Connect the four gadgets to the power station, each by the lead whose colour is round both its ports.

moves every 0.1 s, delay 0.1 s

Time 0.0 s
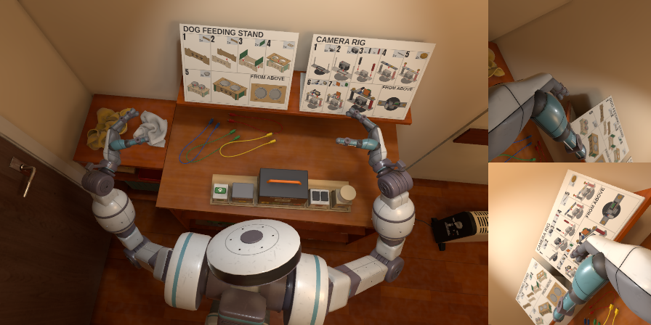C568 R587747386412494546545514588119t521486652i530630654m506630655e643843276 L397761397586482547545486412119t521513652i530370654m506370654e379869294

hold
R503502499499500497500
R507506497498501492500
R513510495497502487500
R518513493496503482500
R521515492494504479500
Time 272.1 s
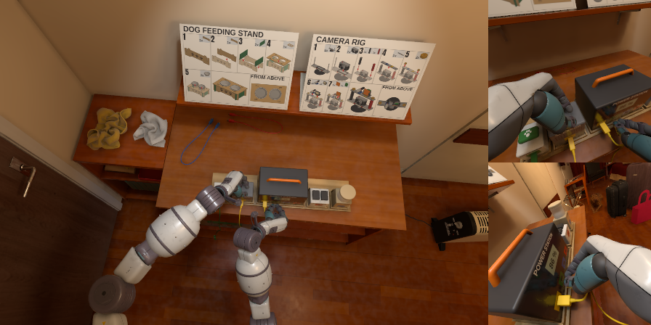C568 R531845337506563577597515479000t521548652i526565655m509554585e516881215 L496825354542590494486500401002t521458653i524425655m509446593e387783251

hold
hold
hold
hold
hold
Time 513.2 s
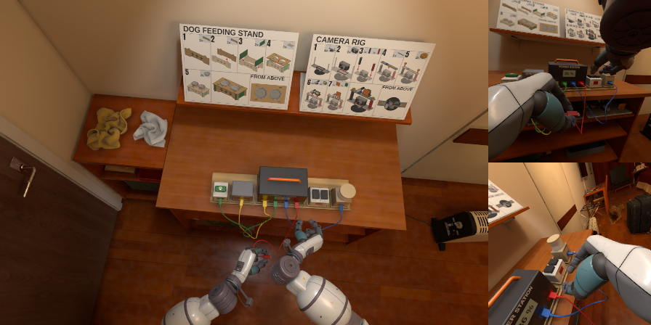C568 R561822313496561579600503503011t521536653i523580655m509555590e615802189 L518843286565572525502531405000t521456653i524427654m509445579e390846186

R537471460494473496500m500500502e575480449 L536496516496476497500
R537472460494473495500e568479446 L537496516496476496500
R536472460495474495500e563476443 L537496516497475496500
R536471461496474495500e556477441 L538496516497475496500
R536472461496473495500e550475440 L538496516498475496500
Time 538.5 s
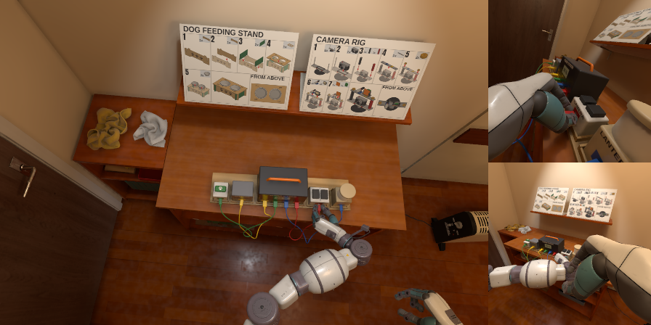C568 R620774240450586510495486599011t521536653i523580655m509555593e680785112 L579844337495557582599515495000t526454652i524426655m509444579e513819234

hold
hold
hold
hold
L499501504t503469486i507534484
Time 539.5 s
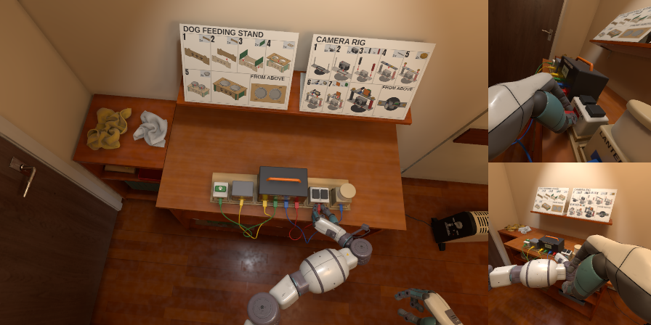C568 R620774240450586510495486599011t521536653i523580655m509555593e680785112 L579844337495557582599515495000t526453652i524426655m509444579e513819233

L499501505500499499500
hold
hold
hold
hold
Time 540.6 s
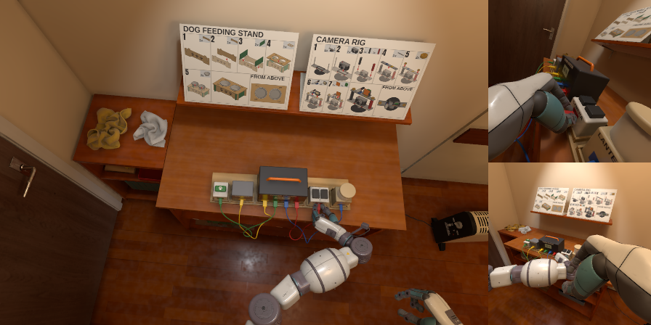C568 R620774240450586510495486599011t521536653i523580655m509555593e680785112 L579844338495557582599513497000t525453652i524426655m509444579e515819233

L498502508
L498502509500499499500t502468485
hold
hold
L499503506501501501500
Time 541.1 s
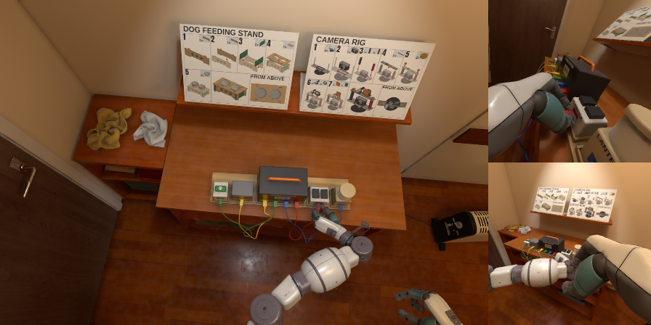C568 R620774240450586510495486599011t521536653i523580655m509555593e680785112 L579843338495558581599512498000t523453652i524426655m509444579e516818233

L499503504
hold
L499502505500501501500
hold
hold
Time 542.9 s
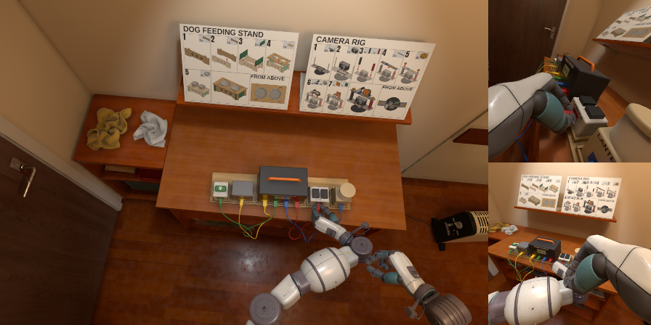C568 R601780273453588511508492599000t522548652i525568654m509555593e669780144 L579844338495557582599512498000t523453652i524426655m509444579e515818233

R470515551498507498500m500500501e470495544
R470515551499507498500e468495543
R471515551499507499500e465495543 L499502504500499500500
R471515550499506499500e463494541 L500502504500499499500
R471516550498506499500e460495540
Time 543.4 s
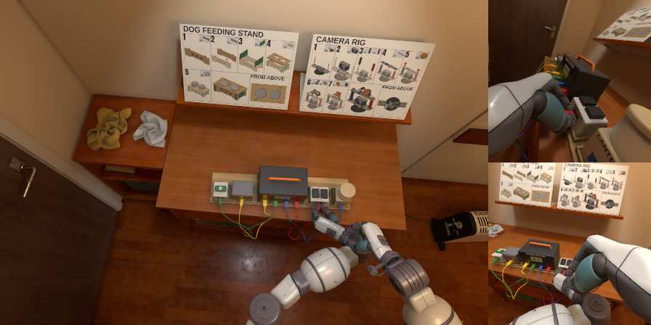C568 R586787298456589512519496598000t521546653i524570655m509555593e653777167 L579844338495557582599511498000t523453652i524426655m509444579e515818233

R470516550498507499500e457496539 L499502503
R470517551498507499500e453498538
R471517551499507499500e449498538
R472518550499506499500e446499535 L499501503500500499500
R473521550499506499500
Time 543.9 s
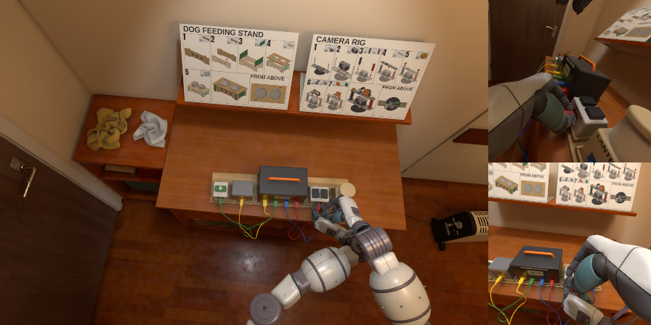C568 R572795323458590512528500596000t521546653i524570655m509555593e630775187 L579844338495557582599510499000t523453652i524426655m509444579e516818233

R474522550499506499500
R475525547499506499500 L500502503500499500500
R481532536499505499500
R488537523
R496534512 L500502503500500499500
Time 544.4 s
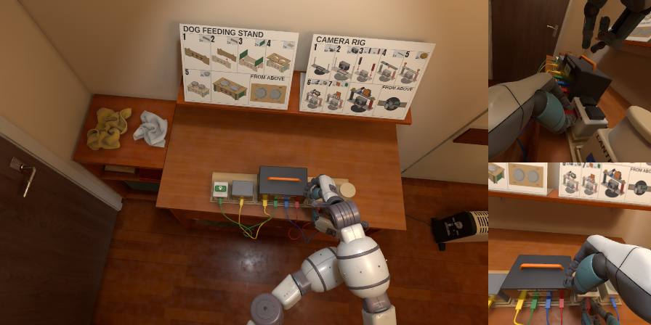C568 R559806346459591512536504593000t521546653i524570655m509555593e598777203 L579844338495557582600509500000t522453652i524426655m509444579e516818233

R500526505
R501520501e506507500
R501517500500501500500
R501514501t499500500
L500502503
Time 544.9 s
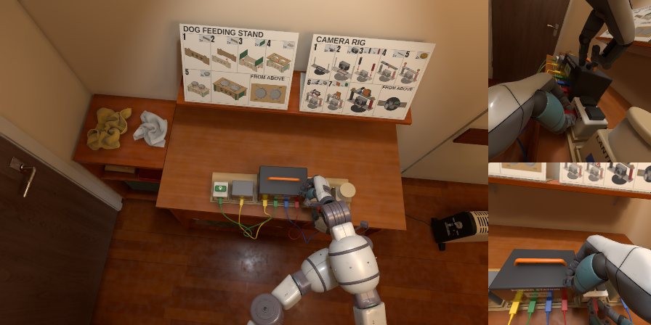C568 R558817348460591514538503593000t523547653i524570655m509555593e596782205 L579843338495557582600508500000t522453652i524426655m509444579e516818233

Ri500499500
hold
Rt497499500
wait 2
Rt496499500 L500502504500499499500t505464482i508540479
L501502504500498498500i508541479
Rt495499500 L501502505500498498500t505463482
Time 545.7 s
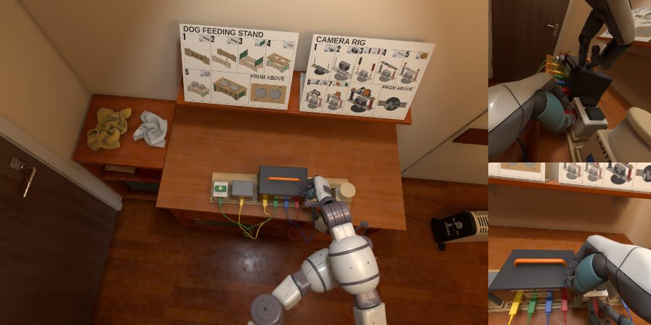C568 R559817348460590514538502592000t523546653i525570655m509555593e596782205 L579843338495557582600508500000t522453652i524426655m509444579e517818232

L501503506500499498500e505494500
L501503507500499498500e504491500
Ri500500499 L500503509500499498500e505490500
Rt494499500 L500503510500499498500
L500503510500499498500
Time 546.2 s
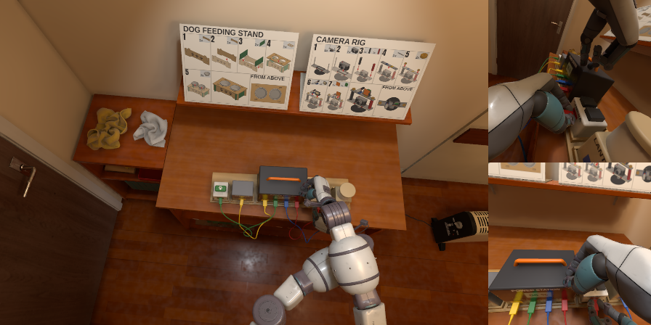C568 R558817348460590514538502592000t523547653i524570655m509555593e596783205 L580843339495557582600504503000t521452652i524425655m509444579e518815232

Rt496498500 L500504510
Rt498505498i501493498m500500497 L500504510
Rt500512496i502486496m500499496 L500504508500502502500
Rt501520492i504480492m500499496 L500504505500503503500
Rm500500496
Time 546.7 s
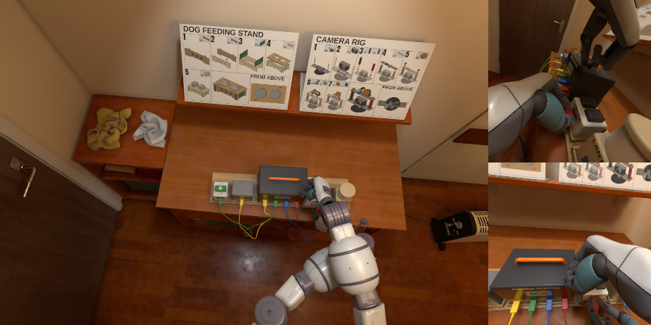C568 R558817348460590514538503592000t523549652i525566653m509554591e596783205 L580843339495557582600503504000t521452651i524425655m509444579e519814232

Rt497496502i498505502m500500503
Rt496495502i497506502
Rt495494502i498504501
Rt495493502i498504501
Rt495493502
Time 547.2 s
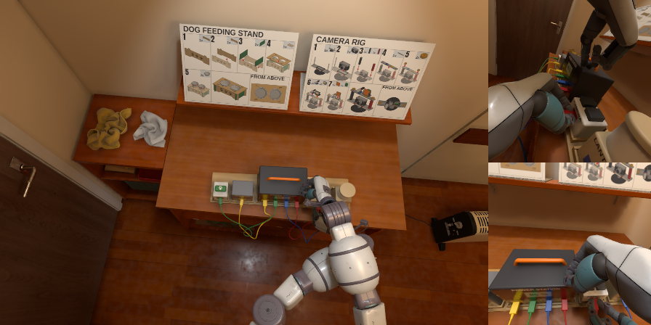C568 R558817348460590514538503592000t524550652i525568655m509554592e596783205 L580843339495557582600505503000t521452652i524426655m509444579e518815232

Rt495492502
R500513502t495491502i499504501 L501503506t506462480i509543477
R500514501t494491502 L501503508500500500500
R500515501t494490502i499505501 L501503509
R500516501t494489502 L501502511500500499500
Rt493488502 L501503512
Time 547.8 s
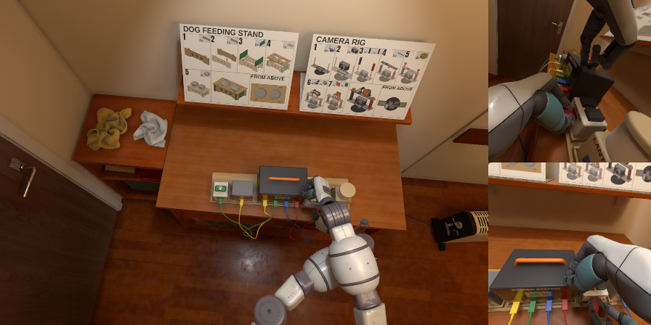C568 R558817348460590515538502592000t523550653i524569655m509554592e596783204 L580843339494557582600504504000t521452651i524425655m509444579e519814232

L501504512
Rt493487502 L501504513
Rt493487502 L502504514
Rt493487502 L501503514
Rt493487502 L500503514
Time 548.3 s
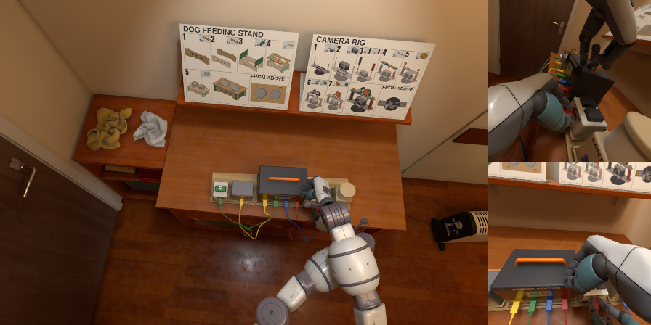C568 R558817348460590515538502592000t522548653i524571655m509554592e597783204 L580843339494558581600504505000t521451651i524425655m509444579e521814231

hold
Rt492487503
hold
Rt492487503
R501516503 L500504512
R501515504t491486502i499501500 L500504508501503501500
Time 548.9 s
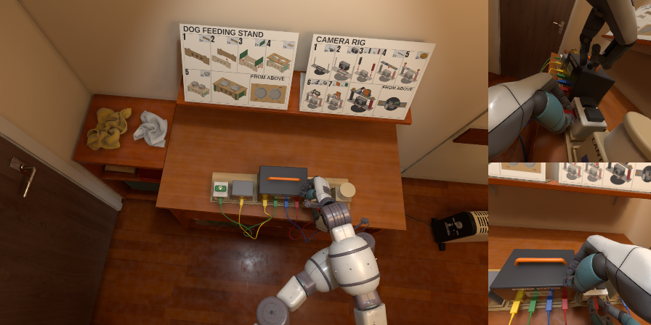C568 R558817348460590514538502592000t523548653i524572655m509554592e596783204 L580843339494558581600504505000t521451651i524425655m509444579e521814231

R500514504 L500504505501503502500
Rt491486501i499500500
Rt491487501i500498500 L500503505
Rt491488501
R500514502i500498499
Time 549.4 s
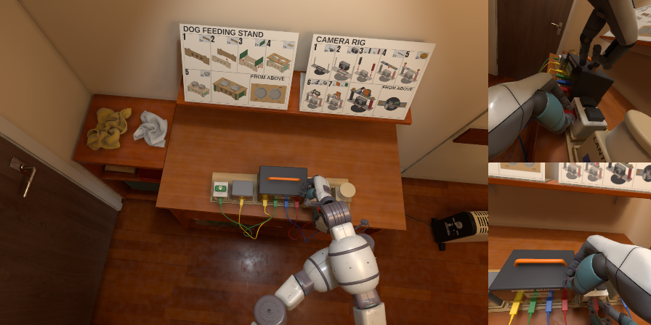C568 R558817348460590514538503592000t522545653i524571656m509554592e596782205 L580843339494557582600505503000t521452651i524425655m509444579e519815232

Ri500498499
Rt491489501
hold
Rt491490501 L500504505502499496500e498496502
Ri500501500 L500504505503497493500e498493502
R500514501 L500504507503497492500e500494501
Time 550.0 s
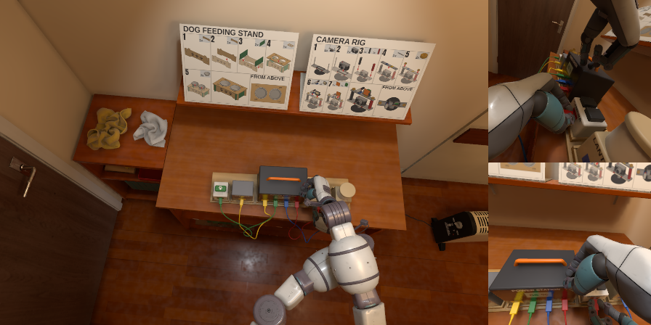C568 R558817348460590514538503592000t522545653i524570655m509554592e595782205 L580843339496555583600500505000t520452651i524425655m509444579e518814233

R500515501 L500504509502498494500
Rt491490502 L500504510502499496500
R501515501t490490502 L500504512502500496500
L500504513501501495500
L500504513500501495500
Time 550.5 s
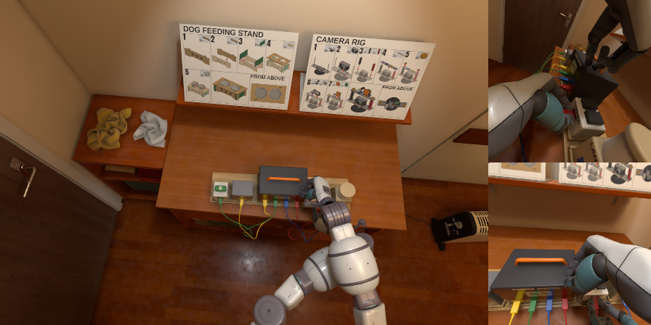C568 R558817348460590514538503592000t522548653i524570655m509554592e596783205 L580843339497553585599492508000t519451651i524425655m509444579e519813232

L500505514500501500500
L501506514501502505500
Rt490487502 L502506514501502508500
L501505514501502507500
R501516503 L500505514501502502500
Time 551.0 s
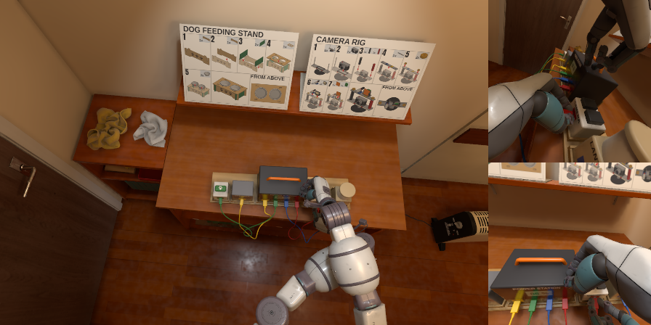C568 R558817347460590514538502592000t522548653i524570655m509554592e596783204 L580843339494553584600497509000t519451651i524424655m509444579e521813231

L499504513501502497500
R501515504 L499504509500503497500
R501514505t490487502 L499504505
L499504504500503501500
hold
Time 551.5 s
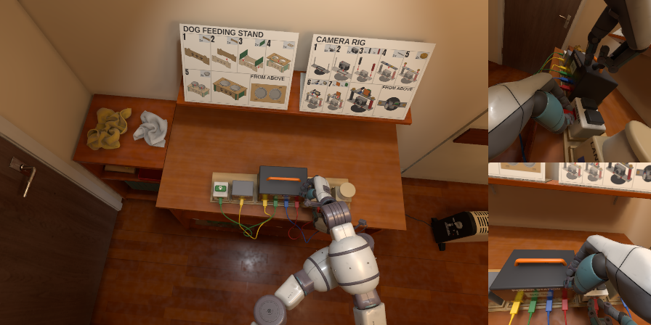C568 R558817348460590514538503592000t521545654i524570655m509554592e596782205 L580843339496553584600495508000t519451651i524425655m509444579e519813232

Rt491491501
hold
hold
Rt491492501 L502504505499497502500
L504504506499494504500
L506504507500494504500
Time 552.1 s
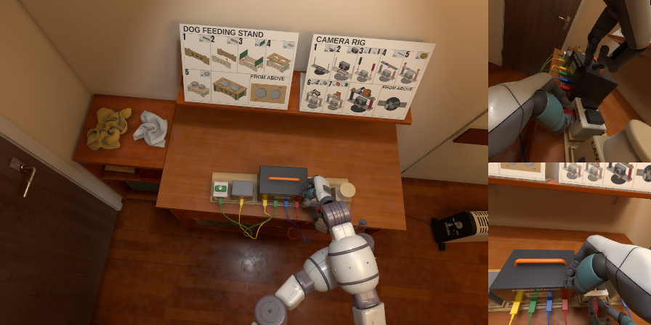C568 R558817348460591514538503592000t520545654i524570655m509554592e595782205 L580843339493554584600497509000t519451651i524425655m509444579e520813232

Rt492492500 L505504509500495503500
L503504511
Rt493492501 L502505512
L501505512
hold
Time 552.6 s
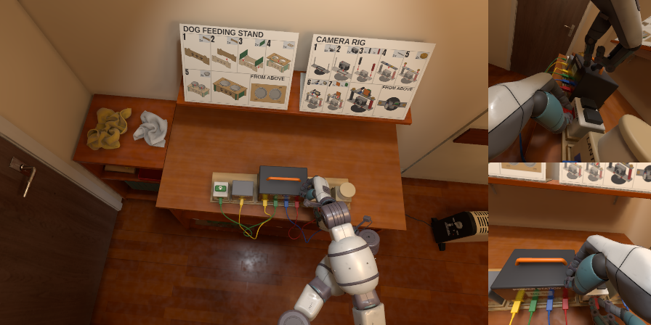C568 R558817348460591514538503592000t520547653i524570655m509554592e595783205 L581843340486554583599501517000t517447649i523422656m509444579e538808220

L500505508
Rt494491501 L499505503
L498505502
L499505502
Rt494494501
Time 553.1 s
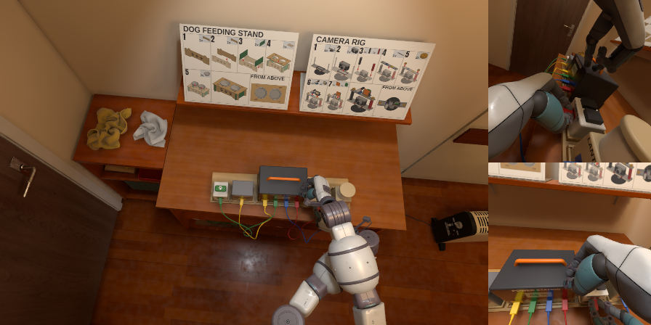C568 R558817348460591514538503592000t521544653i524570655m509554592e596782205 L581843339486554583599501516000t518448650i524422656m509444579e534809224

Rt494495501
hold
Rt493495501
Rt493496501
hold
Rt493496501 L500504502t507472487i508541481m500500499
L499504501t506478491i506535485
Rt494496501 L499504501500501500500t505484494i505528489m500500499
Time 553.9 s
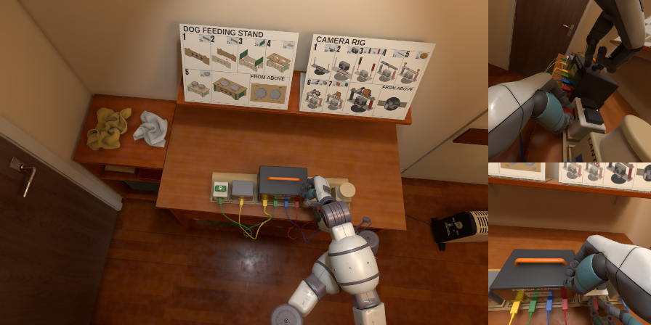C568 R558817348460590514538503592000t521546653i524570655m509554592e595782205 L580843339487553584599501515000t518449650i524423655m509444579e532810225

L499504501t504488496i503522493
Rt494497500 L499504501500501501500t504490497i502519494
Lt503491497i501517494
Lt503491497i502514495
L501503503499500500500t503492497i502513496
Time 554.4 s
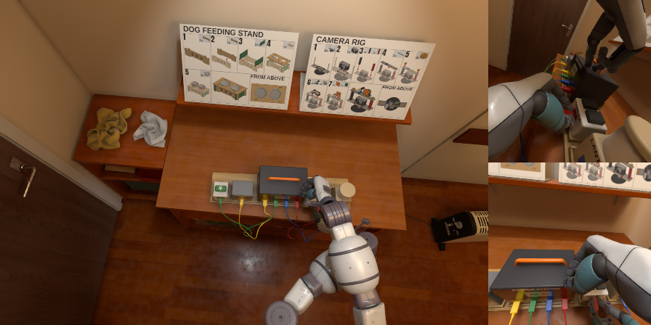C568 R558817348460590513538503592000t521546653i524570655m509554592e595782205 L580843339488553584599501514000t519453652i524425655m509444578e528812227

Li502511497
Lt502492498m500500501
Lt502493498i501511497
R500513503t494494501i500503500 L500503501t503488496i502514496
R500508503t494489501i499506500 L500503495500501501500t504481493i503521493
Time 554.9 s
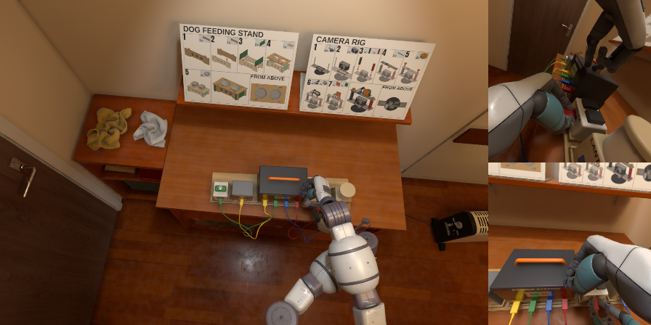C568 R558817348460590513538503592000t521546653i524570655m509554592e595782205 L580843339488553584599501514000t519453651i524424655m509444579e528811227

R500501503t495484501i499509500 L499502487499502503500t503479492i503522492e476506513
R500492502t495482501i499509500 L498499475499505505500e464510519
R501482499t497486500 L497494469500508506500e457509521
R505469494497503501500t503500499 L496490471502514505500t504479492
R509469489493506502500t504505499 L496487477503519504500
